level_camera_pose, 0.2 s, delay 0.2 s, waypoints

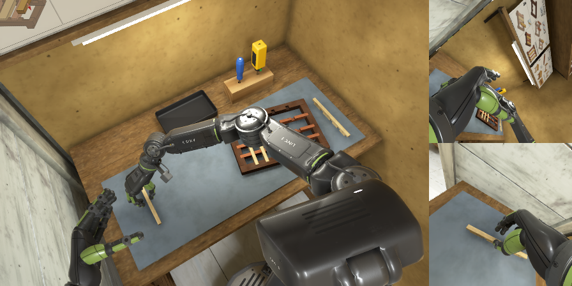R -289 1019 392, 8 99 -15, -86 -1 -51, 19, tips 15 30 124, 24 64 126, 6 64 125, -10 40 66, -21 39 60. L -215 599 200, 75 -9 66, 65 -10 -75, 96, tips 15 12 123, 21 -106 124, 4 -106 125, -13 -107 122, -28 -104 102. Base. Camera 1078, -5 86 51, 100 6 0
R428755348508599485414499449019t500500500i500500500m500500500r500500500l500500500 L446650300575491566565490425096t500500500i500500500m500500500r500500500l500500500 B500500500

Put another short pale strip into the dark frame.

R428756348508599485414499450018 L446650300575492566565490425096
